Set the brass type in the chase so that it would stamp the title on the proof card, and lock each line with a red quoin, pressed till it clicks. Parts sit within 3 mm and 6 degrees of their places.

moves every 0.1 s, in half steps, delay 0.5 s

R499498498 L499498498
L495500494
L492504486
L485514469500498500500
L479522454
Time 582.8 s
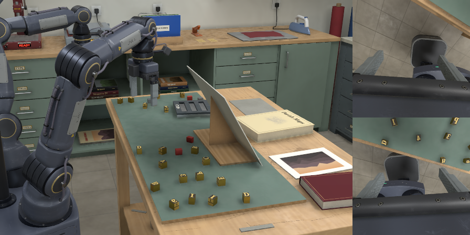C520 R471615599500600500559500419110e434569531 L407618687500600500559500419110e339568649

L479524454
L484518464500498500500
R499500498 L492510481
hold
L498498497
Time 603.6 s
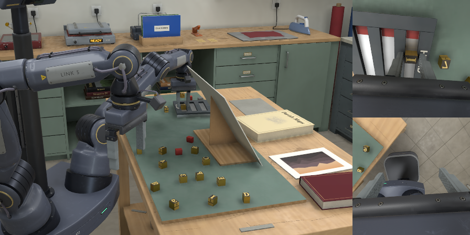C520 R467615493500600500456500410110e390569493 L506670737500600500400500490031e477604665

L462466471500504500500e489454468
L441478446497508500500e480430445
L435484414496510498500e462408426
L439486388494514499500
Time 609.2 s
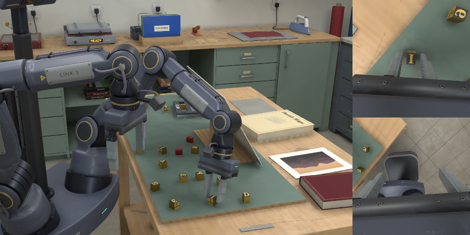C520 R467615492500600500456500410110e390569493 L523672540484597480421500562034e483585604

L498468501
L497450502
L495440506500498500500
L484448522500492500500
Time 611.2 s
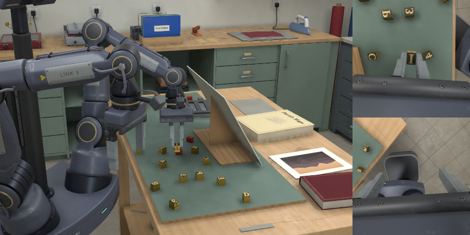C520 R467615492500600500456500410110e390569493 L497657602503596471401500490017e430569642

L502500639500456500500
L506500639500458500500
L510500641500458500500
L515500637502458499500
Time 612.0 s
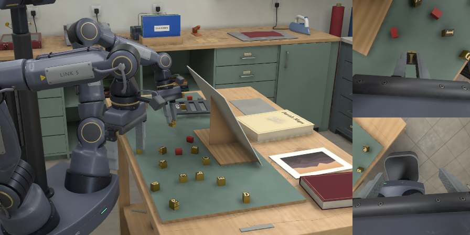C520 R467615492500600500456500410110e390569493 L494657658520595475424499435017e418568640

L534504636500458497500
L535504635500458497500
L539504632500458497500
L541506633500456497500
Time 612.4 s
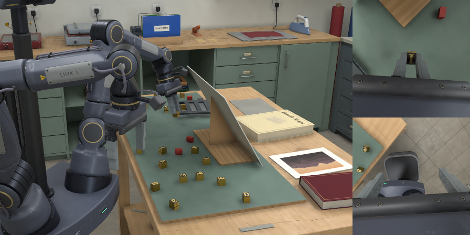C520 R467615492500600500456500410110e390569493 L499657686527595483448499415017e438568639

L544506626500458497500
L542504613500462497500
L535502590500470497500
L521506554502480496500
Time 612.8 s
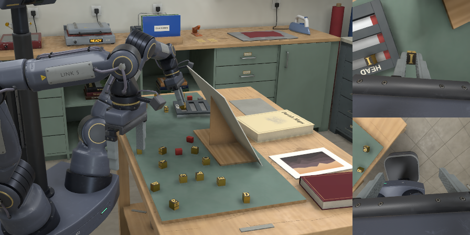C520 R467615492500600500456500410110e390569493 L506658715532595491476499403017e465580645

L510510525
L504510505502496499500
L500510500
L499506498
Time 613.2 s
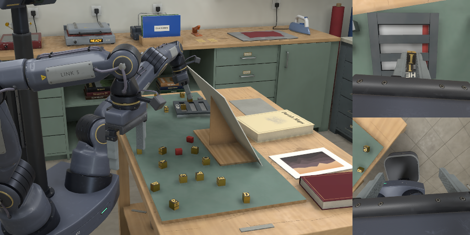C520 R468615493500600500456500410110e390569493 L515659739533594500503499400017e476599662

hold
hold
hold
hold
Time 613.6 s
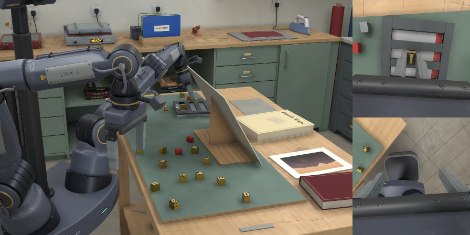C520 R467615492500600500456500410110e390569493 L518662745534594503510500401017e476606667

hold
L499496498
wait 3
L498506497
L498516497
L498520497
L496516498
L494510499
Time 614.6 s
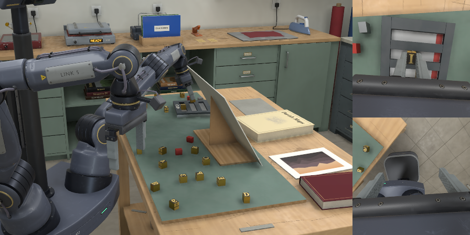C520 R467615492500600500456500410110e390569493 L518662744534594503510500401017e476606667

L492506499
L494506499499500506500
L497506500500500510500
L497508500499500513500
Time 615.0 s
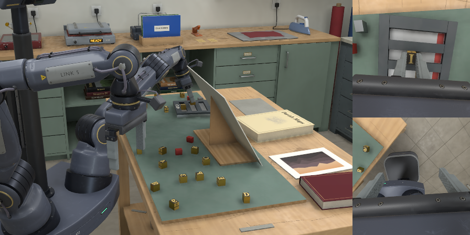C520 R467615492500600500456500410110e390569493 L518666744534594503510500401017e477606667

L497506500498500511500
hold
L497500500500500503500
hold
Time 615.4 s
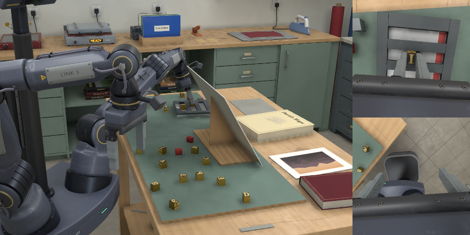C520 R467615492500600500456500410110e390569493 L518668744532595503510500400017e477606667

hold
L497500500500500500510
L497500500500500500508
hold
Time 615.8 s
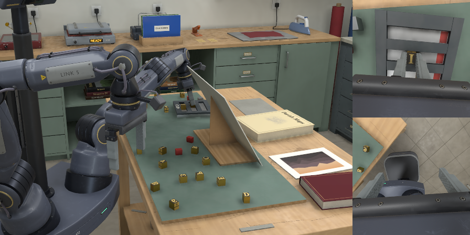C520 R467615492500600500456500410110e390569493 L518669744526597502510500400017e478610668

hold
hold
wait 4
L497484500
L496472498500500500515
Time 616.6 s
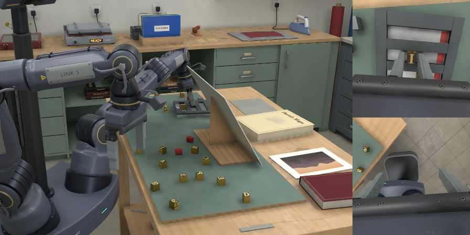C520 R467615492500600500456500410110e390569493 L518669744526597502510500400025e478610668

L495462494
L494460485e504482485
L487468455
L478482425
L470490393
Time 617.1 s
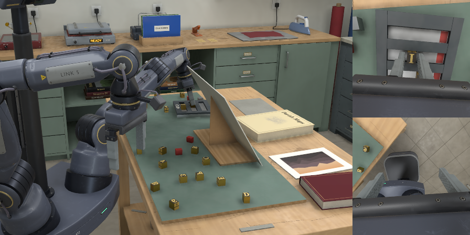C520 R467615492500600500456500410110e390569493 L518668744526597502510500400025e478610668

L463492376
L463494369
L465494372
L468494373e387416439
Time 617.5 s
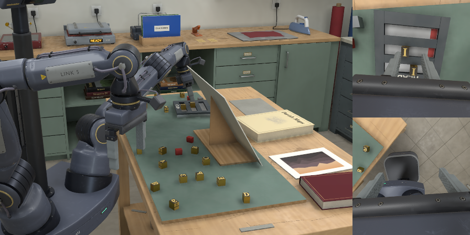C520 R467615493500600500456500410110e390568493 L516661738526597502510500400040e479604664

L469496375e339428478
L472498375498500501500e306454521
L474496375e315484544
L476492374e352504535
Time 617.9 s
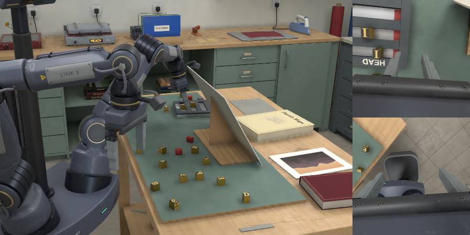C520 R467615492500600500456500410110e390568493 L509660714526596503510500401040e473583643

L476494372501500504500e397510518
L476496364500502507500
L476496364499502508500
L477498366497502510500
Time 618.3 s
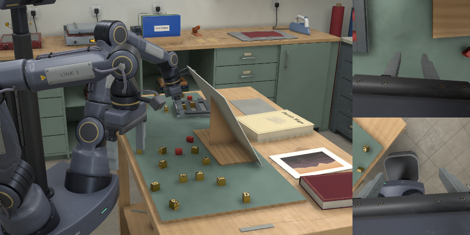C520 R467615492500600500456500410110e390569493 L503660688526597502510499400040e441568638

L480498366497502510500
L482500362497502510500
L485500366497500510500
L484500361497502510500
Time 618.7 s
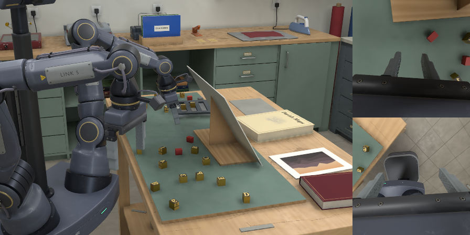C520 R467615492500600500456500410110e390569493 L498659661524597503509501400040e416570644

L487500362498502511500
L491500364495502511500
L494500361495502511500
L497500362497502510500
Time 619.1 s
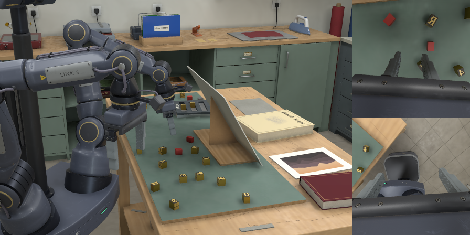C520 R467615492500600500456500410110e390569493 L494659633518598502508501400040e412571644

L499500358497502510500
L504500362497500510500
L508500361497500510500
L515500363497502510500e604510418
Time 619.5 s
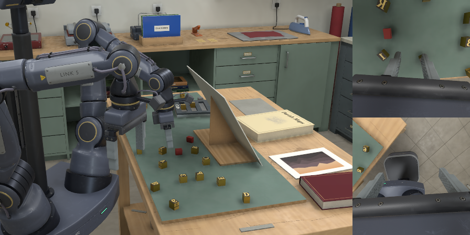C520 R467615492500600500456500410110e390569493 L492659605512599501506501400040e423569644

L521502364497502510500
L531502369
L544502370
L565502384498500501500
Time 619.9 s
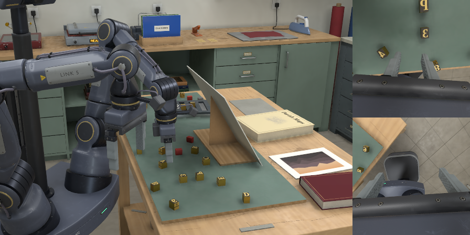C520 R467615492500600500456500410110e390569493 L492659577505600501506501400040e444568637

L585504402
L607506430
L621506467
L631506507
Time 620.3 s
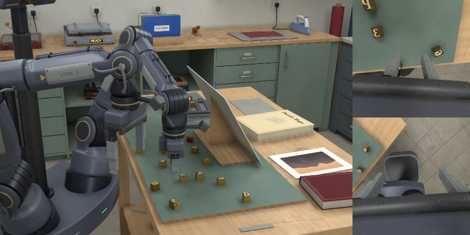C520 R467615492500600500456500410110e390568493 L497659549500600500504500400040e464572618

L628506538
L620504557
L604504563
L575510552
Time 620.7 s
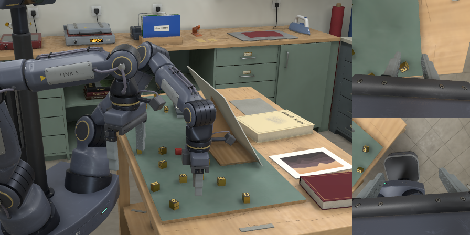C520 R467615492500600500456500410110e390568493 L515660531499600500504500400040e477581599

L543520533
L518534514
L505548506e515518504
L500546503e514516505
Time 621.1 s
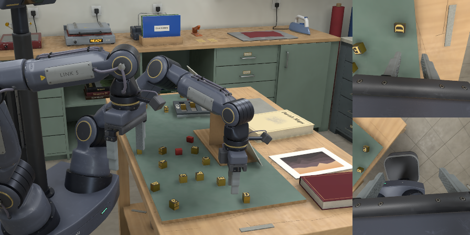C520 R467615492500600500456500410110e390568493 L540661538499600500505500400040e487591595

L498532501
L497514500
hold
L498500501
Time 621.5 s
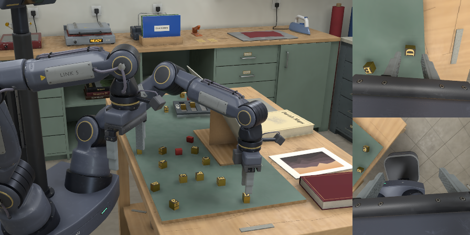C520 R467615492500600500456500410110e390568493 L549667543499600500504500400040e492596596

hold
hold
hold
hold
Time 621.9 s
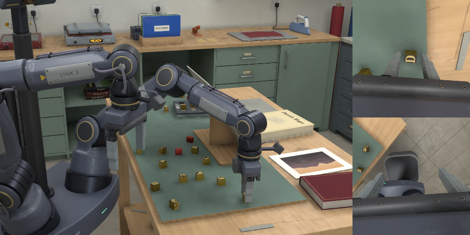C520 R467615492500600500456500410110e390568493 L549673543500600500504500400040e493598597

L497498502
hold
hold
L498500501
hold
L500502503500500500460
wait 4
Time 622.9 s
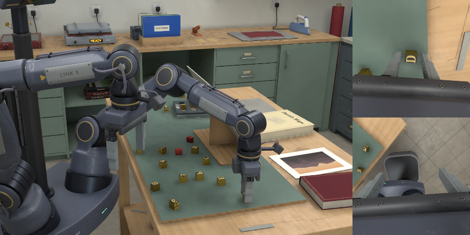C520 R467615492500600500456500410110e390568493 L549673544500600500504500400040e493597597

hold
L498496501
L498484501
L497468500
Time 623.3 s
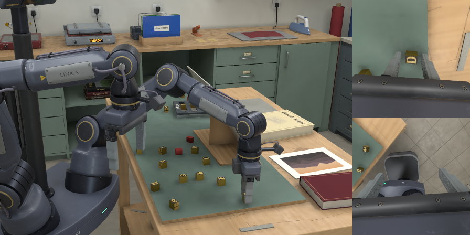C520 R467615492500600500456500410110e390568493 L549673544500600500504500400040e494598597

L497448500
L492438499
L472446498502504499500
L444466498502510499500
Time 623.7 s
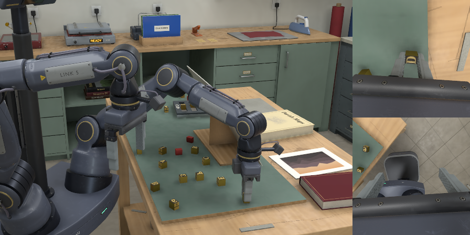C520 R467615492500600500456500410110e390568493 L549673544500600500504500400023e494598597

L412482511500518500500
L389488531501522502500
L382492563501526502500
L394494582501526502500
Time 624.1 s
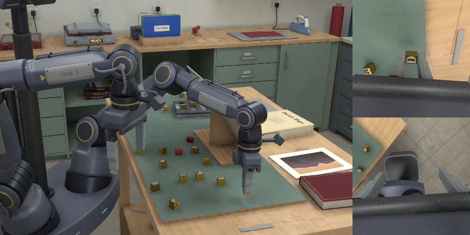C520 R467615492500600500456500410110e390568493 L548664544500600500505500400023e492595597

L406494599501526502500
L415494611503526500500
L428494616503526500500
L434494621503526500500
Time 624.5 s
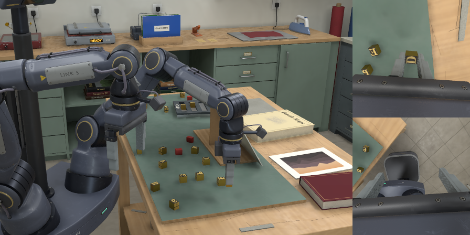C520 R467615492500600500456500410110e390568493 L532660546500600501493501400023e483584605

L442494625503526500500
L447494629503526500500
L453494630503526500500
L458494634503526500500
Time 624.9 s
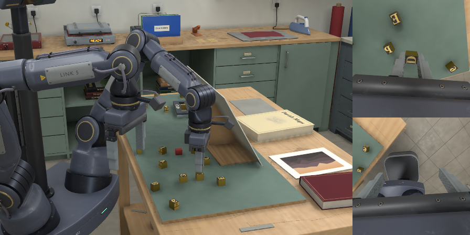C520 R467615492500600500456500410110e390568493 L513659566501600501475501403023e467574623

L463494633503526500500
L466494638502526499500
L471494637502526499500
L477494635503526500500
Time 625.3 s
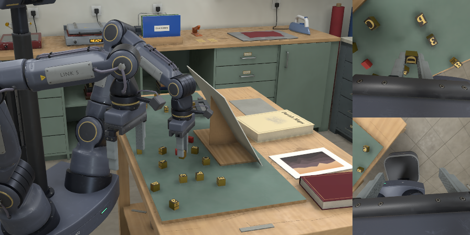C520 R467615492500600500456500410110e390568493 L501658591502600502458503410023e446569637

L481496637504526499500
L485496637503526498500
L489496639503526498500
L492496643502526499500
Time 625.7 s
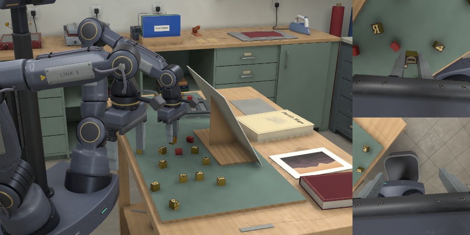C520 R467615492500600500456500410110e390568493 L494657618502600502441503419023e424568641

L496496638503526500500
L501496642504526499500
L507498640503526498500
L513500641503526498500
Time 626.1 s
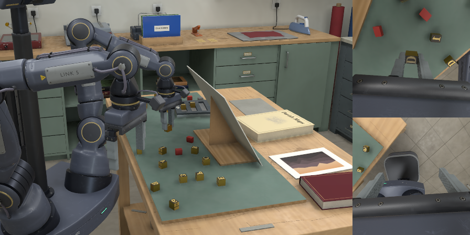C520 R467615492500600500456500410110e390568493 L490657646504600503427504431023e415568640

L519500636503526498500
L529500639503526498500e657538513
L539502632503526498500
L548504628502526499500
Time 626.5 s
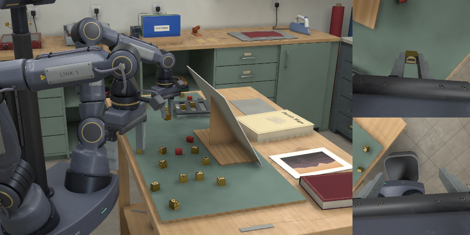C520 R467615492500600500456500410110e390568493 L489657674505600502416505446023e423568639

L566506620503528498500
L580510608502526496500
L584512580500524497500
L577510553500518497500
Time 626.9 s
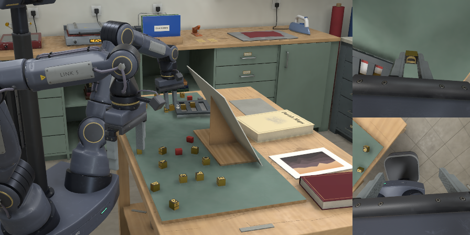C520 R467615492500600500456500410110e390569493 L494657702506600502407507463023e450571639

L554510527500512497500
L525512511
L507512503
L502512499
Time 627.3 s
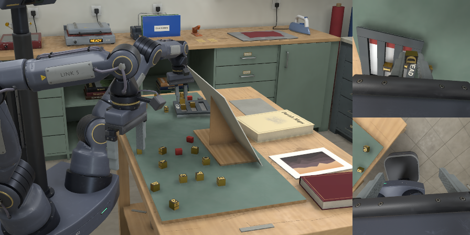C520 R467615492500600500456500410110e390569493 L507658726507600502402508481023e472589654

hold
hold
hold
hold
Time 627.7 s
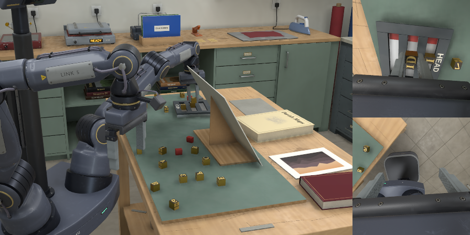C520 R467615492500600500456500410110e390569493 L518661734508600501401508490023e477603664

hold
L498496497
hold
hold
L497498500500502500500
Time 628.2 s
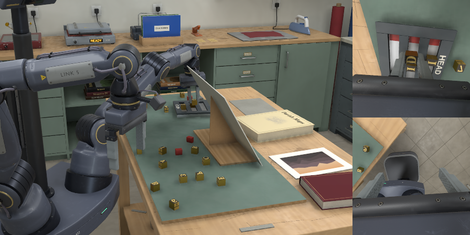C520 R467615492500600500456500410110e390569493 L519663734509600501401509490023e478604664

hold
hold
L499506498
L497516500502500499500
L497520500
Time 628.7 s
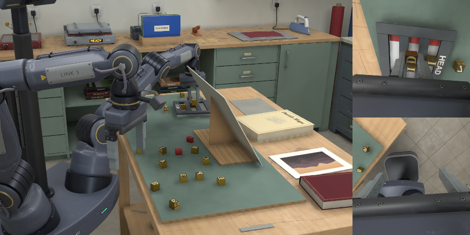C520 R467615492500600500456500410110e390569493 L519663734509600501401509490023e478603664

L496516498
L493512497
L492508499501500502500
L494504499499500506500
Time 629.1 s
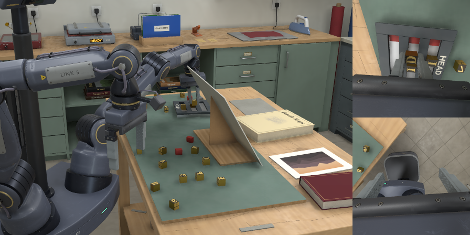C520 R467615492500600500456500410110e390569493 L519664734509600501401509491023e478604664

L499506498499500508500
L500506500498500511500
L499506498498500511500
L497502500500500507500
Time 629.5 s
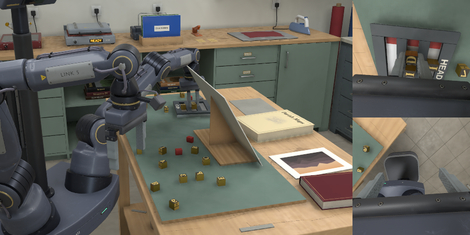C520 R467615492500600500456500410110e390569493 L519668734509600501401509491023e478603663

hold
hold
L499500498500500500510
L499500498500500500508
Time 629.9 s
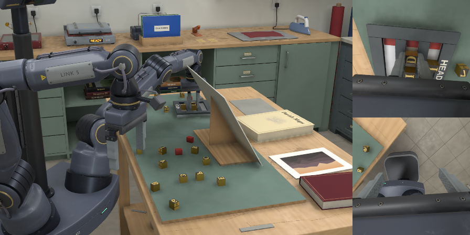C520 R467615492500600500456500410110e390569493 L519669734502600500400502491023e480606664

hold
hold
L497494500
L497484500
L497472500500500500509
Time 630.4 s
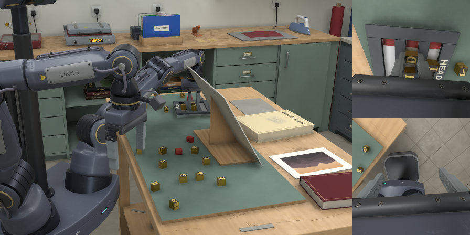C520 R467615492500600500456500410110e390569493 L519670734500600501400500491023e481608665

L496460495
L491458487500502500500
L479468464500506500500e496444456
L464484437500510500500e490416428
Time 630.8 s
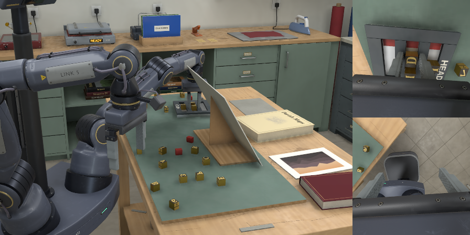C520 R467615492500600500456500410110e390569493 L519670734500600501400500491031e481608665

L453490411500514500500e470398413
L444492392500516500500e444394412
L441492380500518500500e422398418
L443494376498518501500
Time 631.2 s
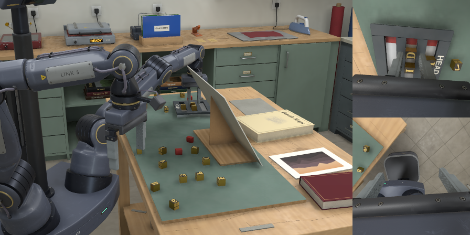C520 R467615492500600500456500410110e390569493 L518663733500600501400500491032e479606664

L449494374498518501500
L453494373498518501500
L455494370498518501500
L459494367498518501500
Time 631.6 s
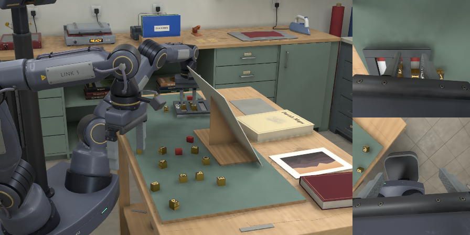C520 R467615492500600500456500410110e390569493 L510661716500600501400500500040e473586648

L465494370500518500500
L469494367500518500500
L472494365500518503500
L477494366500516503500
